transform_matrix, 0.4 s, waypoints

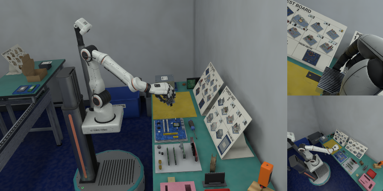R 571 -90 169, 40 25 -88, 91 1 42, 38, tips 21 25 177, 22 104 178, 9 64 89, -14 61 79, -31 59 72. Base. Camera 513 -1718 1048, -7 89 -46, 100 3 -9
matrix: -0.113 0.909 0.400 0.571 0.968 0.009 0.252 -0.090 0.225 0.416 -0.881 0.169; gripper: 0.038; thumb: 0.021 0.025 0.177; index: 0.022 0.104 0.178; middle: 0.009 0.064 0.089; ring: -0.014 0.061 0.079; little: -0.031 0.059 0.072
base: 0.000 0.000 0.000

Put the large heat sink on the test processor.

matrix: -0.026 0.997 0.077 0.608 0.968 0.006 0.251 -0.198 0.250 0.081 -0.965 0.114; gripper: 0.022; thumb: 0.024 0.061 0.168; index: 0.026 0.070 0.169; ring: -0.014 0.062 0.079; little: -0.030 0.059 0.072
